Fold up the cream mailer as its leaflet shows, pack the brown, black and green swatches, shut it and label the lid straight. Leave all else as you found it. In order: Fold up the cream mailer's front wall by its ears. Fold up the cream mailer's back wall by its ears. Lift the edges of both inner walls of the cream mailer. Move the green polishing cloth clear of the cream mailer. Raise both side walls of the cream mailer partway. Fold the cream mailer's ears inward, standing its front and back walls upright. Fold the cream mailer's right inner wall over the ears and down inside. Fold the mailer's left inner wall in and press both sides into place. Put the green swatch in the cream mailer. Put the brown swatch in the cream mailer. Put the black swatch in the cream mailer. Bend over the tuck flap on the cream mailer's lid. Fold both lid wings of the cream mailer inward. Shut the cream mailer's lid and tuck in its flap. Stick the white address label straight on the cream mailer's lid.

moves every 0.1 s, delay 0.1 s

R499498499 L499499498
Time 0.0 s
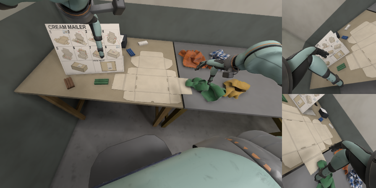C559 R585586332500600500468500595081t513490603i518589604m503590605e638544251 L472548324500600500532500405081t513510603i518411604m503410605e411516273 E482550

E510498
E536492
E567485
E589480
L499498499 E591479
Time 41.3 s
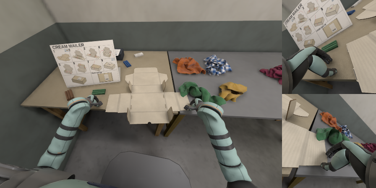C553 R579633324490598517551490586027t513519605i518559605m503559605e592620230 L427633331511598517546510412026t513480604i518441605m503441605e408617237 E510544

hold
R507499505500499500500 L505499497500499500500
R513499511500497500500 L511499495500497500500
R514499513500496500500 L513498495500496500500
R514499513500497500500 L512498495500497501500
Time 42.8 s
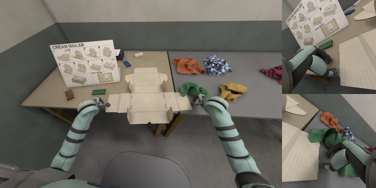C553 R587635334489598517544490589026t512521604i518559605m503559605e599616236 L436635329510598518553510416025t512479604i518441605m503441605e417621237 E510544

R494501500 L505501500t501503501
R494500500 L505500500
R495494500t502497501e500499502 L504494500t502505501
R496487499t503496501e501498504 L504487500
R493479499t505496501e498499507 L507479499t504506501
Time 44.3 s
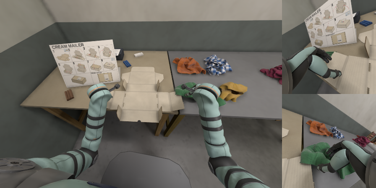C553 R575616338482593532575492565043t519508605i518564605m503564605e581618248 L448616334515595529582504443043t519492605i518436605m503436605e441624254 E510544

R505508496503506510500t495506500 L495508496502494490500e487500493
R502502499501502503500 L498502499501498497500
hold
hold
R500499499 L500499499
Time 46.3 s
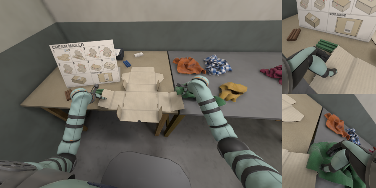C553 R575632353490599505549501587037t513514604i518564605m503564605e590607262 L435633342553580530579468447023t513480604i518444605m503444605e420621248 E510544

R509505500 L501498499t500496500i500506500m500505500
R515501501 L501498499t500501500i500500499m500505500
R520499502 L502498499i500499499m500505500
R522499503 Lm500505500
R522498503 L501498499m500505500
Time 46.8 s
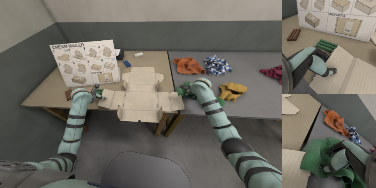C553 R582635354490599505549501587037t513514604i518564605m503564605e594607261 L435633342553580530579468447017t513479604i518448605m503452605e421621248 E510544

R522498503 L501498499t500498500m500501500
R521497503 Lt501488497i500507498m500502498
R514490501t499500500 Lt502478493i499513495m500505496
R506481499e507493503 Lt502473490i499516494m501507496
R500470496
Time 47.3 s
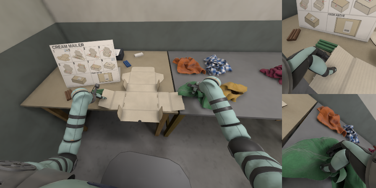C553 R592634357489599505549501587037t513514604i518564605m503564605e598603261 L436632342553580530578468447009t514475604i518450604m503457603e421621249 E510544

R493464493501501501500 Lt500478491m500503499
R479475484505510506500 Lt499478491i500514495
R466491475509520512500 Lm500503499
R461499471511524514500 Lm500502499
R461501470511525514500 Lt498478490
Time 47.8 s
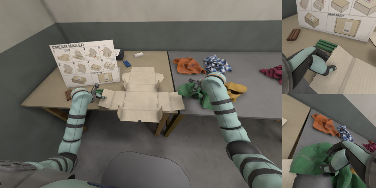C553 R584621350482597515561500579037t512514604i518564605m503564605e595608258 L436632342554579530578467447003t516472604i518452604m504462602e421621249 E510544

R462501471510524514500e462526476
R466501475509521513500e474517479
R477500484506514508500e489508487
R489500492503506504500e498502495
R496500497e501501499
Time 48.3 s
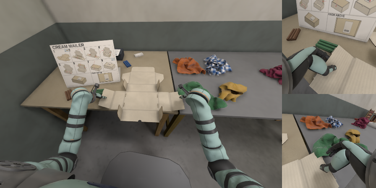C553 R567622338471587541587505549037t512514604i518564605m503564605e580620246 L436632342554579530578467447002t516472604i518453604m504463601e421621249 E510544

Re500500501 Lt496478491i499512495
hold
hold
R504499507497491495500
R509499515494481490500
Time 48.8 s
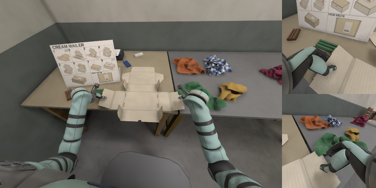C553 R566622337471586542587506548037t512514604i518564605m503564605e580620246 L436632342554579530578467447002t516472604i519453604m504463601e421621249 E510544

R511499517493478488500e532481517
R511499516493477488500e531479517
R511499516493477488500e527478517 Lt495478490
R510499517494478488500e523478517
R510498517494478488500
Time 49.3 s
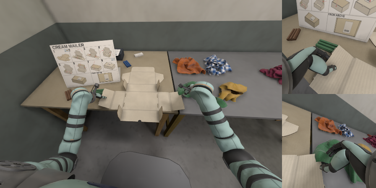C553 R571623345478596520561498579037t512514604i518564605m503564605e595610255 L436632342554579530578467447002t516472604i519453604m504463601e421621249 E510544

R509500515494479489500
R505513509496487494500
R501525503499496498500t500503500i500497500m500498500
R499525499t500505500i500495500m500495500 Lt494478490m500502499
R498518499i500495500
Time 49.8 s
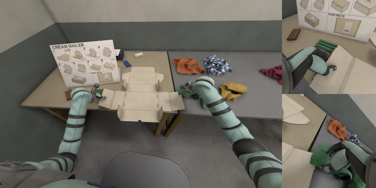C553 R575629351490599507536498593036t512515604i518563605m503563605e600603260 L436632342554579530578467447002t516472604i519453604m504463601e421621249 E510544

R498510499t500505500i500495500m500495500
Rt500504500i500495500m500495500
R499499499t500504500i500495500
R498498500t500505500i500495500m500495500 Lt493478490
Rt500505500i500495500m500495500
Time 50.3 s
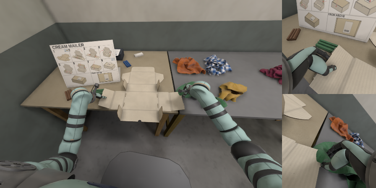C553 R575635351490599507536497593022t513521605i518555605m503556605e599605259 L436632342554579530578467447002t516472604i519453604m503463601e421621249 E510544

Rt500505500i500495500m500495500
R499499499t500505500i500495500m500495500
R498499499t500505500i500495500m500495500
Rt500505500i500494500m500495500
R498498500t500506500i500494500m500495500 Lt492478490
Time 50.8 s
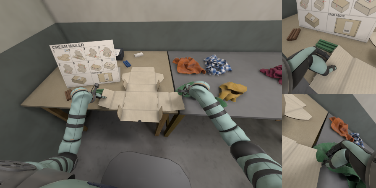C553 R574635351490599507536497593008t513528605i518548606m503549605e599605259 L436632342554579530578467447002t516472604i519453604m503463601e421621249 E510544

Rt500506500i500493499m500495500
R499497500t500507500i500492498m500495500
R502492500t500508499m500494499
R505486502t500506498i499495498m500498499 Lt491478490m501502498
R510486504t502517494i498489496m501494497
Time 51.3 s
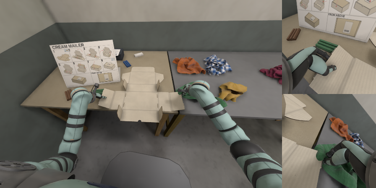C553 R574633352490599507536497593000t512531606i518543606m503543607e599604259 L436632342554579530578467447002t516472604i519453604m503463601e421621249 E510544

R514489505t503527488i497483492m501491495
R516491506t504534484i497480490m501488494 Lm499500500
R517492506
R517492506m501489494
R516492505 Lt490477489i498511495m500502498
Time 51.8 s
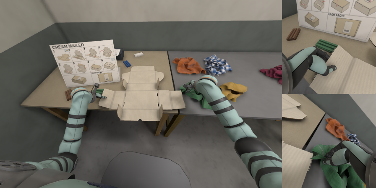C553 R581628355490599507536497593000t513531606i519541605m505542606e602601261 L436632342554579530578466447003t516473604i519453604m504463601e421622249 E510544

R513494503 Lt492476489i498510496m501501500
R509496500
R502498499t503535484
Lt492478490m500502499
hold
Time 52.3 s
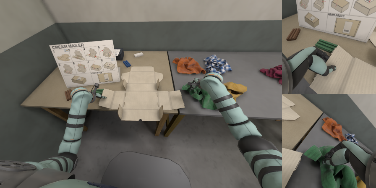C553 R586626356490599507536497593000t514530606i519541605m502540605e604599262 L436632342554579530578467447003t515472603i517453604m504462602e421621249 E510544

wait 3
R498498500
hold
Lt491478490m500503498
hold
hold
R501503501
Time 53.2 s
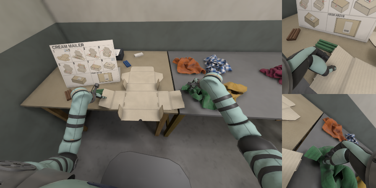C553 R586626357490599507536497593000t514531606i519542606m502541605e603599262 L436632342554579530578467447002t515472603i517453604m504463601e421621249 E510544

R503507502
R503508502
R503508502t503534484
R501504501t501523491i498489495m502498498
Rt500501498i499507500m501512501
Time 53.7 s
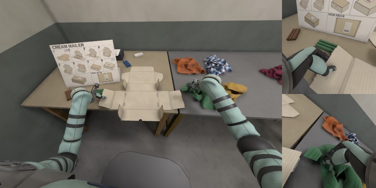C553 R587630358490599507536497593000t514531606i519542606m502541605e603599262 L436632342554579530578467447002t515472603i517453604m504463601e421621249 E510544

Rt499485498i499518500m501520500
Rt499480499i499520500m501522500
Ri499518499m501514499 Lm500504497
Rt500492500i499508500m501506500
Rt500498500m500501500
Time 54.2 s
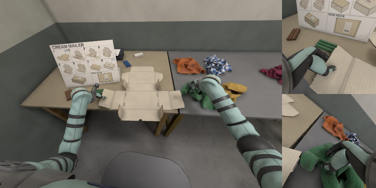C553 R587631358490599507536497593034t513516605i518562606m503563605e603599262 L436632342554579530578467447002t515472603i517453604m504463601e421621249 E510544

hold
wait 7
R499497499
R499490499
R498481498
R495472495e506492503
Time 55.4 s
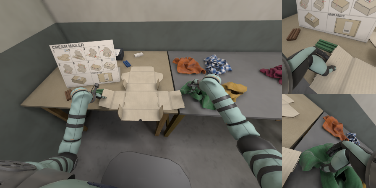C553 R587629358490599507536497593038t513514605i517564606m503564605e603599262 L436632342554579530578467447002t515472603i517453604m503463601e421621249 E510544

R491468490501501501500e505494502
R486479484503509505500
R482493478505517510500
R480500476506521512500
R480501476506522512500
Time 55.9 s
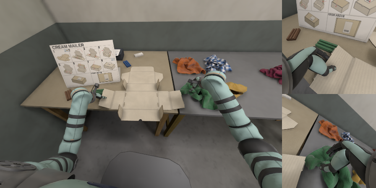C553 R581618351483598513549496587038t513514605i517564606m503564605e603601259 L436632342554579530578467447002t515472603i517453604m503463601e421621249 E510544

R480502476506522512500
R480505476506521512500 Li500510496m501504497
R483511480506520512500
R488515486506519510500
R493511492503512506500e488509489
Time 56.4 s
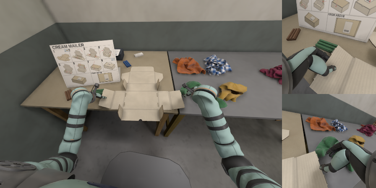C553 R571621339470589535580503560038t513514605i517564606m503564605e591615248 L436632342554579530578467447002t515472603i518453604m504463601e421621249 E510544

R496505497501505503500
hold
hold
R500499499500500500500
hold
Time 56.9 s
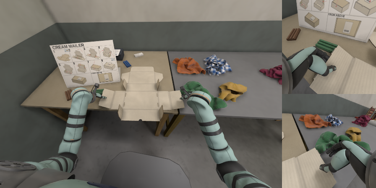C553 R569625338469586541586507551038t513514605i517564606m503564605e587618245 L436632342554579530578466447002t515472603i518453604m505463601e421621249 E510544

R499500499499500501500
R498509498490501507500
R496518497482502512500
R495517498483501511500
R495510500489500508500t500504500i500496500m500497500e491497512
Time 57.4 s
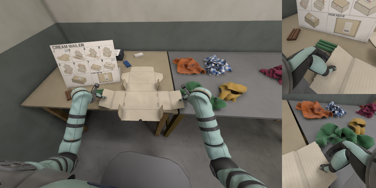C553 R568631336460588526585526546038t513514605i517564606m503564605e582618247 L436632342554579530578467447002t515473603i518453604m505463601e421621249 E510544

R491504501494499506500t500506500i500493500m500495500e500497508 Li500509497m499505496
R488501501499499505500t500506500m500495500e501498504
R489499500503499503500t500505500i500493500m500495500e501501498
R492497499506499502500t500505500i500497500m500495500
R496496500507500501500t500505500m500495500
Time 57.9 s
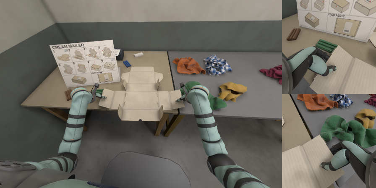C553 R563633337451585521581536546024t513521605i517557606m503558605e580618250 L436632342554579530578466448003t515473604i519452604m505463601e421621249 E510544

R499496500507500500500t500505500m500495500
R500496500507500499500t500505500m500495500
R500496500507500499500t500501500m500495500
R500496499507500499500i500500499m500495500
R501496499507500499500t500500499m500495500
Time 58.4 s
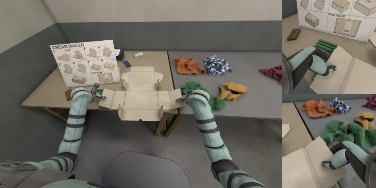C553 R562631337451581532581529550017t513524605i517556606m503550605e583619246 L436632342554579530578466448003t515473604i519453604m505463601e421621249 E510544

R501496500506500499500m500495500
R500496500505500500500m500495500
R500497500504500500500t500505499i500498500m500499499
R500498500t501515496i500492498m500497498
Rt502523492i500487496m500495496
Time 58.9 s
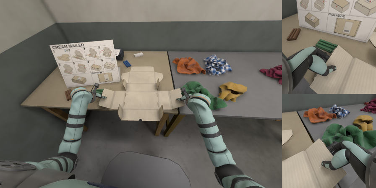C553 R563630338452578540582523553012t513526604i517555605m503544605e585620242 L436632342554579530578466448002t515473603i519453604m505463601e421621249 E510544

Ri500487496
Rt500519492i500488496m501496498
Rt499519491i500487495
Rt499520491i499486495m500496499 Li499508497m499506496
Rt499521491
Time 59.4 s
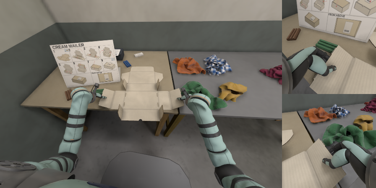C553 R562630338451578540581524553001t516532603i518551604m504540602e585620242 L436632342554579530578466448003t515473604i519453604m505463601e421621249 E510544

Ri499486495m500495499
Rt498521490i500485494m501495498
R500497499t498522490 L500499499
R496490499 L506488498501498504500
R491481500 L513476498501496505500
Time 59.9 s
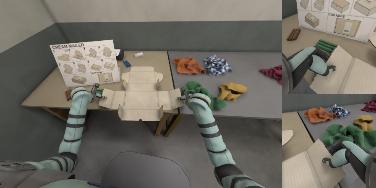C553 R562629338451578540581524553000t516533603i518549604m505538603e585620242 L436631342553579530579467448002t514472603i518453604m505463601e421621249 E510544

R487476500t497521490m499494497e490498513 L516471498t492481492i499508497m500507495
R484474499501501499500e488497515 L519470499500500502500
R479471499500504496500e485494521 L525468505500501505500
R474470499499508492500i499488495m500492495e481491528 L530468511500501509500
R469473501499511489500e471490530 L536472513501500512500e522489536
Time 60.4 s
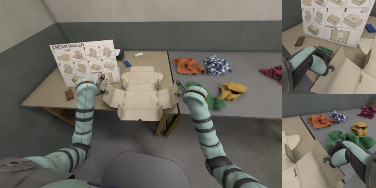C553 R554616338458580542585520549000t516534603i518547603m504540604e579619249 L447616344545583532583474450000t510471603i517456603m504462601e432622260 E510544

R464477502499511487500i499491496e456490527 L542477512501499514500t497481491i500504498m501509494e522488533
R460483503499511487500e452488522 L544483510501500514500
R465490503499510489500i500492497m503489494e462488518 L539490510502501511500
R496500500500506497500 L510501515501504502500
R528509497501502505500t499516493i500494498m503490495 L477511519499507494500t499486495i500502500m501508496
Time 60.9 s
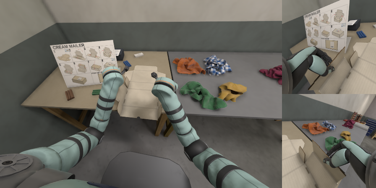C553 R538606339485587547595500531000t514534603i517546603m502542604e558613263 L465606351524591535587496451001t509471603i518456603m503459601e446616277 E510544

R541517496501498509500t499505498i500498499m501497498 L462518516498508490500t499495499i500501500m500503499
R540520494502496510500t500499500i499500500m499502500e549509479 L462520510498506489500t500501500i500499500m500499500
R528514494502496508500t500498500i500500499m499503500e539504483 L473514504499504492500t500502500i500499500m500497500
R517506495501498505500t500498500i500501500m499504501e522501490 L484505501500502495500t500502500i500498500m500496501
R511496496500500501500t499498500i500501500m499504501 L490495500500500499500t499502500i500498500m500496501
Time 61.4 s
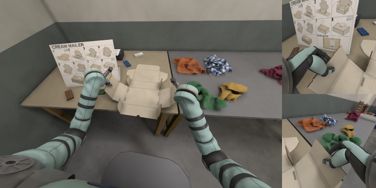C553 R556614336471583548593513534002t514531604i517549603m501543604e576617253 L448614356541587529580482442005t510473603i518454603m503458601e426614273 E510544

R509487497499501497500t499494500i500506500m499508500 L491486500501499503500t499505500i500494500m500492501
R511476498499503494500t498487500i500516501m500515500 L490476501501498506500t501511500i500486501m500486502
R510470497498501491500t498495500i501508501m501506500 L491470502501499509500t502505500i500492501m500492502
R498477498495487484500t499494500i501508501m502508501e503490516 L509477507499511516500t502503501i500494501m500492502
R485488499491471477500i501502501m502504501e521486516 L529488513496525523500t502499501i500499501
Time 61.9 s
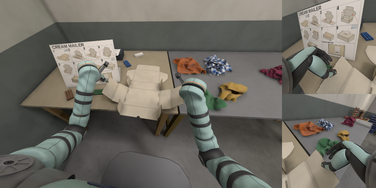C553 R561604335480587545593503536023t513522604i517560605m501555604e573616256 L444604357531590529580491441025t511481603i518443604m503446604e426612277 E510544

R481493499488463476500t500498501i500500501e525483516 L537494515493531524500
R479494499486460478500i500497500e523481518 L537495514490533522500m501498501
R479494499484459482500e520478520 L536495514488534520500
R479494499483458485500m501500500e516477520 L535496514487535517500
R480494499482457489500e512476521 L534496513485535514500
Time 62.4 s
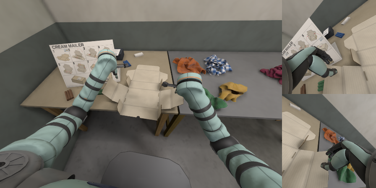C553 R550601334498599513543489590027t512520605i517559605m503559605e584607266 L462602365499600501533502406027t513480604i518442605m504442605e427598293 E510544

R480494499480457492500 L534496513483535513500i500499500
R480494499479458495500 L534496513481535510500
R480495499479458498500 L531496512481535507500
R480495499478458502500e499469523 L519498507487536498500
R481495496480459504500e495474519 L504499503494536488500
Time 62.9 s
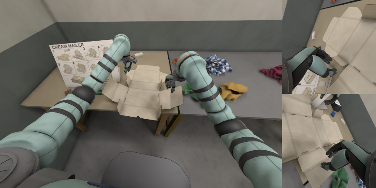C553 R539600333515597480464524590027t512520605i517559605m504559605e585594277 L478601372473594478470470410027t513480604i518441605m504441605e439581307 E510544

R483500482499465505500e492511496 L495500501498536482500
R486508468519471507500e490549467 L491502500501536481500
R490513459531473506500e486565444 L491501499504536482500
R493515456537474505500e484565427 L492501499506537483500
R495515457538475501500 L492502499507538485500
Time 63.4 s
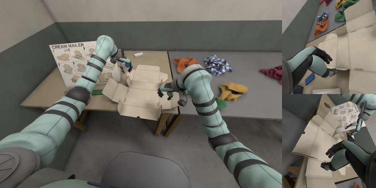C553 R532604320514598513417505555027t512520605i517559605m504559605e582605268 L476603374493599492412490453027t513480604i518441605m504441605e434582305 E510544

R495516459539474496500 L492503500509537487500
R494517461538474491500 L493505501510534489500
R494518467535477489500 L495510501510530491500
R496521493521486493500 L500521500506518495500
R500523518507495498500e505499496 L504529500
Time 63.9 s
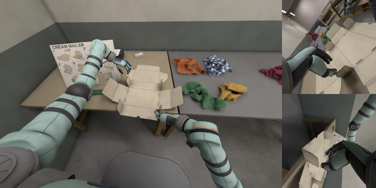C553 R529613303501566575401492509027t512520605i517559605m504559605e586623223 L473607376515599506402514515027t513480604i518441605m504441605e436578308 E510544

R501516520e499500507 L503522502
R500506510 L501509501
R499500502
hold
hold
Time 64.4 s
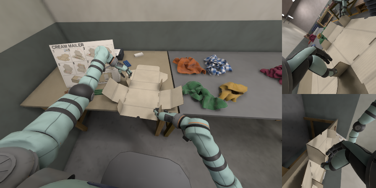C553 R529619309500564577401492507027t512520605i517559605m504559605e587623221 L474616376515599506402514516027t513480604i518441605m504441605e439579308 E510544

hold
hold
hold
R501499499
hold
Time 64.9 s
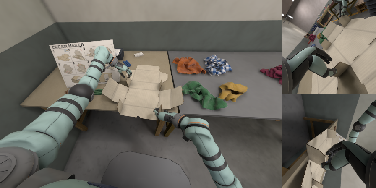C553 R529619309500564577401492507027t512520605i517559605m504559605e587623222 L474616376515599506402513516027t513480604i518441605m504441605e439579308 E510544

hold
hold
R499504504500501499500 L499507495
R497509507500501498500t500505499i500498500m500497500 L499515493500500499500t500497500i500503500m500503500
R498509508t500507499i500496500m500495500 L500516495t500495500i500505500m500505500
R500507509t500506500i500496500 L501512497t500495500i500505500m500505500
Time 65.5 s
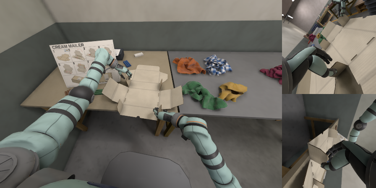C553 R528621311502564577400494508025t512521605i517559605m504558605e586623223 L473619375515599506402514516026t513480604i518441605m504442605e438581307 E510544

R501504505t500504500i500496500m500495500 L501506498t500496500i500505500m500506500
Rt500503500i500496500m500495500 Lt500496500i500505500m500506500
Rt500504500i500496500m500495500 Lt500496500i500505500m500506500
Rt500504500i500495500m500495500 Lt500496500i500505500m500506500
Rt500504500i500495500m500495500 Lt500496500i500505500m500506500
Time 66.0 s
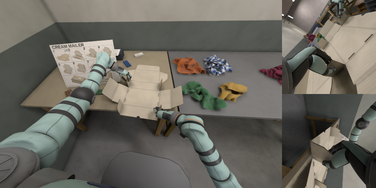C553 R528624314502564577400494508011t513528604i517553605m504550605e586623224 L474623375515599506402514516011t513473604i518449605m504451606e439582306 E510544

Rt500505500i500495500m500495500 Lt500496500i500505500m500506500
Rt500505500i500495500m500495500 Lt500495500i500506500
R500498500499501500500t500505500i500495500m500496500 L501498498501500500500t500499500i500504500m500501499
R497498501496502499500t500501500i500495500m500499500 L504498497505499503500t501488495i499508496m500505497
R494497503493504498500t501513495i500493497m500496497 L507499495508498506500t503476489i499514492m500509495
